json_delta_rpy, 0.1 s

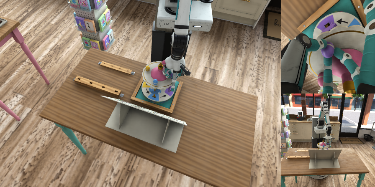R 475 11 190, 1 0 -100, -27 -96 0, 19, tips 0 -17 145, 90 -29 145, 10 14 145, -11 14 144, -90 -29 145. Base. Camera 1189 -73 1061, -55 -7 -83, -13 99 -1

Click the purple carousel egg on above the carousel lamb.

{"arm": {"position": {"x": 0.5, "y": 0.1, "z": 1.8}, "grip": 0.03, "thumb": {"thumb_x": 0.0, "thumb_y": -5.7, "thumb_z": 4.3}, "middle": {"middle_x": 2.9, "middle_y": 4.3, "middle_z": 3.8}, "ring": {"ring_x": -2.9, "ring_y": 4.8, "ring_z": 4.5}}}
